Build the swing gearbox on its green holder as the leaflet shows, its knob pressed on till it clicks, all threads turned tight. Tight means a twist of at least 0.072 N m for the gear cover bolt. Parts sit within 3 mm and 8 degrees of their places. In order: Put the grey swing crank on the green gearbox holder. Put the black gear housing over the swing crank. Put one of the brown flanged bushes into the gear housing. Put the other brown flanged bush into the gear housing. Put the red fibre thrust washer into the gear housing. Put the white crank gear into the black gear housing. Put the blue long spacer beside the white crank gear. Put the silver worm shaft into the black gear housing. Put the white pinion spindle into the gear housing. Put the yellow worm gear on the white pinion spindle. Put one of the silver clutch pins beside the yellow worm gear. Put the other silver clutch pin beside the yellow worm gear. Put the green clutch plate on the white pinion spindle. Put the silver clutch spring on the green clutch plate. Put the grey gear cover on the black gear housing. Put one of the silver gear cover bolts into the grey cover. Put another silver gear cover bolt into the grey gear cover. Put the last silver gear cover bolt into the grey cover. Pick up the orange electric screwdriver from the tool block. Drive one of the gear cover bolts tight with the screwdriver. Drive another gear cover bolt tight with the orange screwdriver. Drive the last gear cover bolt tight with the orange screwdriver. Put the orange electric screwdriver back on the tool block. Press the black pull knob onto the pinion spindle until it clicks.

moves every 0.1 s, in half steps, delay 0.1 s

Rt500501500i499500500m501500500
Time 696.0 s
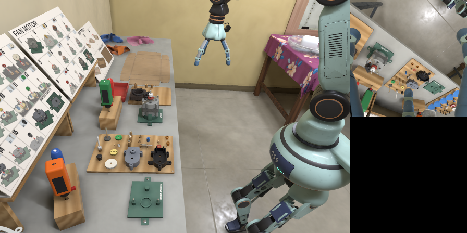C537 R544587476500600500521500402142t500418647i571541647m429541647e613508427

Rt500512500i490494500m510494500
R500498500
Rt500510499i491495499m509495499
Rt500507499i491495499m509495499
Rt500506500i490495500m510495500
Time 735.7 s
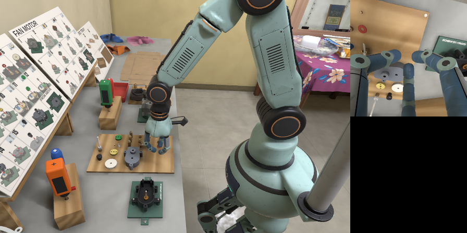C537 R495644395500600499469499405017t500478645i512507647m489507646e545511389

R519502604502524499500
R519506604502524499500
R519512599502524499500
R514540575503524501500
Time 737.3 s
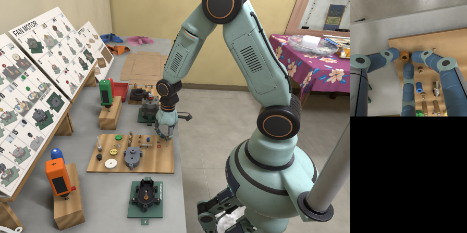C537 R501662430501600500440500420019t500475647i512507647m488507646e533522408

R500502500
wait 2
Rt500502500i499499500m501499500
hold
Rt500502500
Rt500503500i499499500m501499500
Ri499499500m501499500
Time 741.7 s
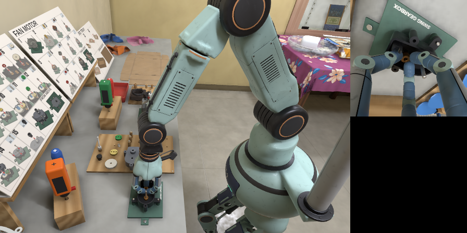C537 R487656358494600493504494400010t500481647i509506648m492506647e533520375

R502506499
hold
R500504500
R500502500
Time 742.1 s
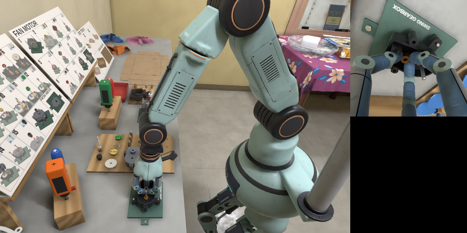C537 R487657358494600493504493400010t500481647i509505647m492506647e533520375

hold
hold
R500490500
R500482500
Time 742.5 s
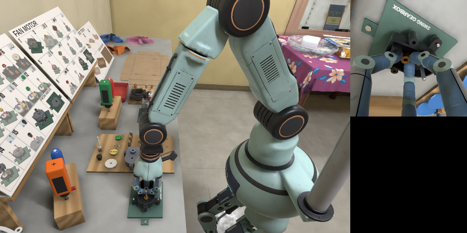C537 R487657358494600493504493400010t500481647i509505647m492506647e532520375

R500486500
hold
hold
R500500500
hold
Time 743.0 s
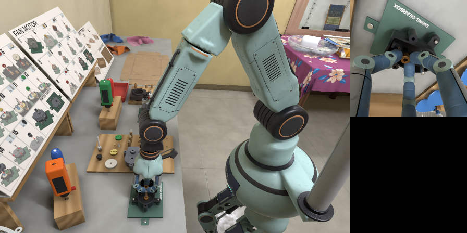C537 R487655358494600493504493400010t500481647i509505647m492506647e534519376

R501504502
R502508503
R503510501
R502508499
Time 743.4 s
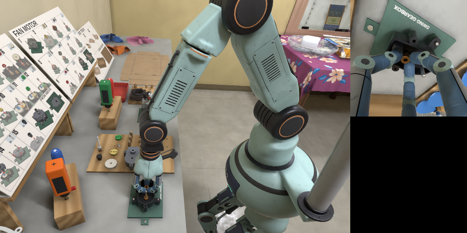C537 R487656359494600493504493400010t500481647i509505647m492506647e534519376

R500504500
hold
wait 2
R500504500
R500508500
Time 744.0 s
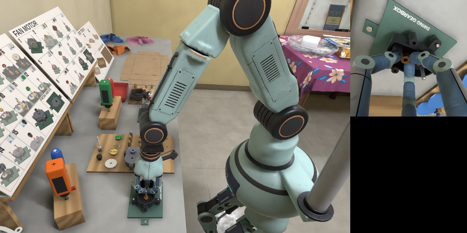C537 R487657359494600493504493400010t500481647i509505647m492506647e533520375

R500506500
hold
Rt500500499m501497499
Rt500498500
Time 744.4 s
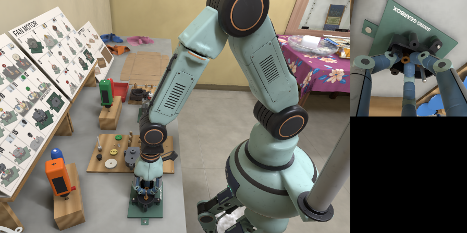C537 R487658359494600493504493400010t500481647i508505647m491506647e532520375

Ri501500500m497499500
Rt500498500
Rt500498500m498500500
Ri501501501m499501500
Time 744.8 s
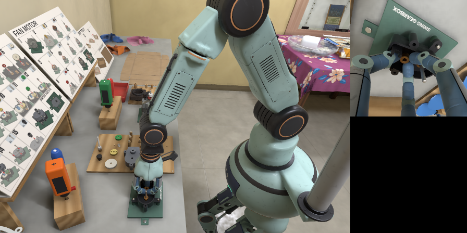C537 R487658359494600493504493400012t500479647i508505647m489505647e532520375

Rt500498500i500501501m501501500
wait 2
Rt500497500
Ri500499499
hold
Rt500496501
Rt500495501
Rt500494502
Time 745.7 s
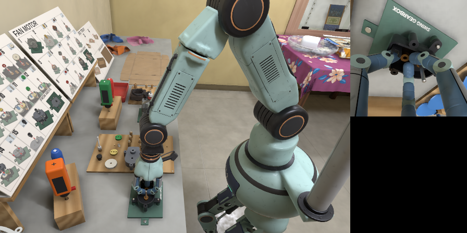C537 R487658358494600493504493400013t500478646i508505647m490506647e532520375

R501498502t500490503
R499484503t500487503
R499468503t500485503
R499464503t500486502
R500470500t500493501
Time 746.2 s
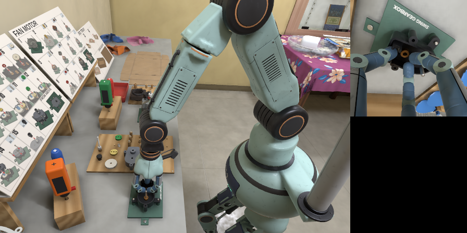C537 R487654359494600493504493400019t500469648i508505647m490506647e535518376

R500482500t500506499i501501500
Rt500511498i502501500
Rt500511498
Rt500507499
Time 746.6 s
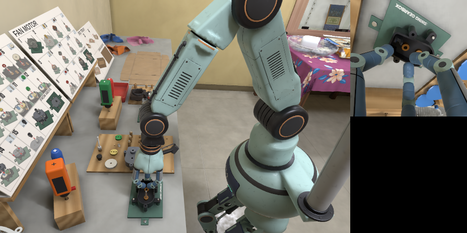C537 R487650359494600493504493400019t500470648i509506647m490506647e538516377

R499498503t500494497i505502493m496502493
R502490515500506500500t500494493i508504486m493504486
R503484535502514499500t500495486m493504487
R507488562501524497500t500500489
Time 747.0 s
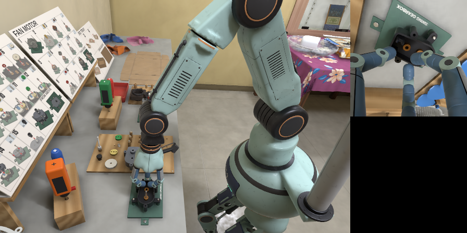C537 R487649360494600493502493400023t500469644i512507640m488507640e539515377

R509496586503532496500t500504493
R513500596503534496500t500504498
R514500598503534496500t500504499
R514500598504536495500t500506500
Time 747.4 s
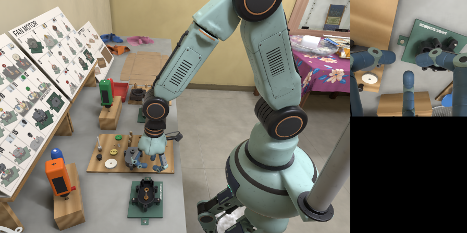C537 R489647380495600495477494403029t500472633i517510633m483510633e542513386

R512500599504536495500t500506500
R510500595503534496500t500503499i498499499m502499499
R511502597503534496500t500504497i494497496m506497496
R511510597504534495500t500501499i498499499m502499499
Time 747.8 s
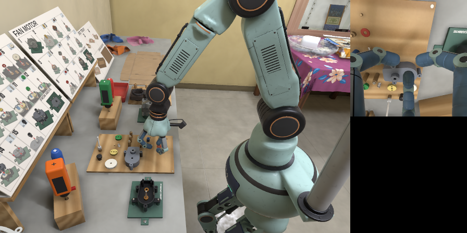C537 R492647401497600497452496412024t500478632i517510632m484509632e542514393

R510522588504534495500t500502501i502501501m498501501
R507548562503534496500
R502570533503530496500
R500564512503520498500
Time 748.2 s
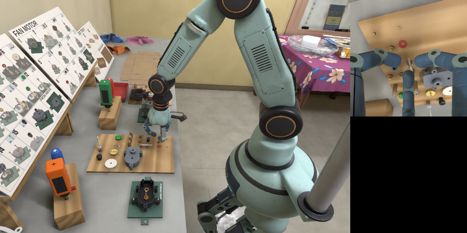C537 R494653417499600499433498425022t500480632i516509632m484509632e537517400

R501546502502508499500
R502522499
hold
hold
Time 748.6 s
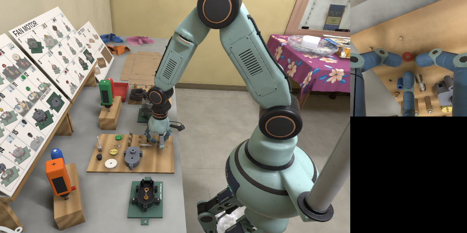C537 R494663419501600500427500432023t500480633i517510633m483510632e529524403

R500510500
R501520502
R500520500
R500514500
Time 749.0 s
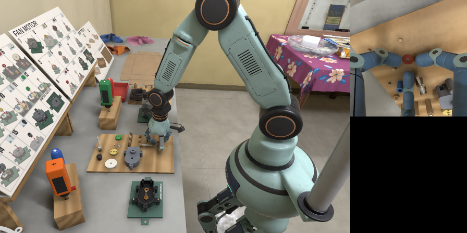C537 R494666419500600500427500432023t500480633i517510633m483510632e527526403

R500506500
hold
hold
Rt500505500i496498500m504498500
hold
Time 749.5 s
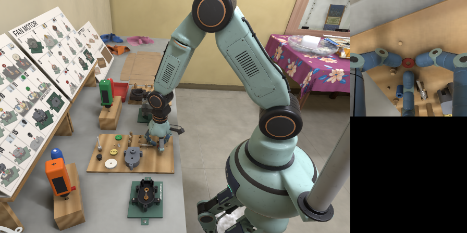C537 R494667419500600500427500432023t500480633i517510633m483510632e526526404

Rt500505500i496497500m504498500
Rt500504500i496497500m504498500
Rt500504500i496497500m504498500
Rt500502500i495498500m502499500
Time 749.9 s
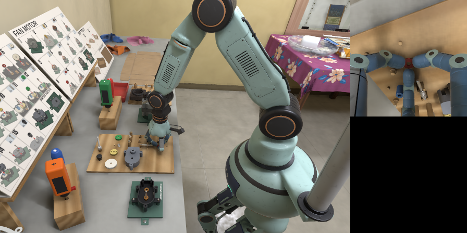C537 R494667419500600500427500432013t500486633i513507633m487507632e526526404

R500502500t500501498i497499497m503498497
Rt500503497i495497495m505497496
R500496500
R500488500t500503498
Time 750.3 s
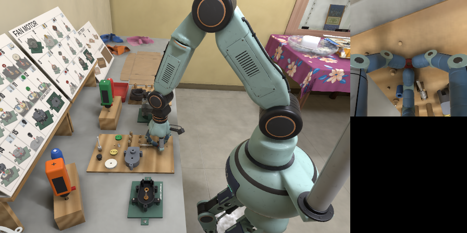C537 R494667419500600500427500432012t500486633i513507633m487507633e527526404

R500468500500496500500
R498440501500488500500
R500422491500480500500
R497414474500472500500
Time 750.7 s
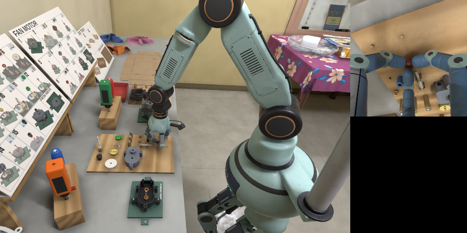C537 R494658419500600500431500427012t500486633i513507633m487507633e535519400

R493430447500466500500
R492464415500464500500
R488490397499466498500
R485498391499466498500
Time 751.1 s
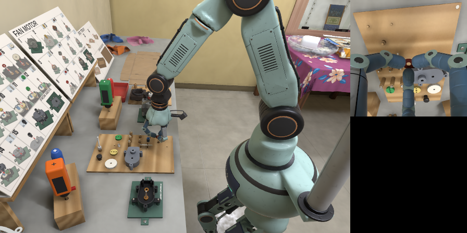C537 R493646407499600500449500414012t500486633i513507633m487507633e542513394

R486500393498466501500
R488500392498466501500
R488500392498466501500
R489502390497464499500
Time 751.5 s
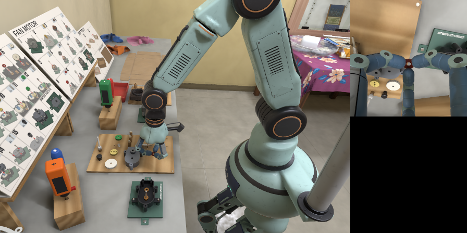C537 R490645384500600501473501404012t500486633i513507633m487507633e542513385

R489502394497466499500
R487502399498468501500
R491504418498476501500
R494506444
